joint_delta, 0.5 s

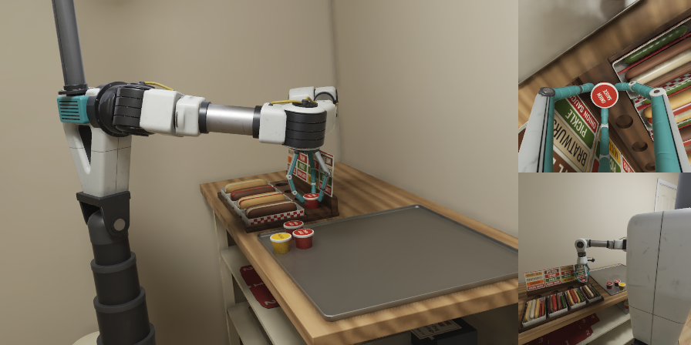R joints 73 57 -71 95 -101 94 125, 527 -285 55, 1 -2 -100, -1 100 -2, 47, tips 0 -30 199, 25 14 199, -26 15 199. Torso joints 386. Base. Camera -625 -1296 504, 67 71 -23, 71 -70 -10

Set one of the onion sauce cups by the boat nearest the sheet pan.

R492499497497496490499485t500503499i497498499m503497499
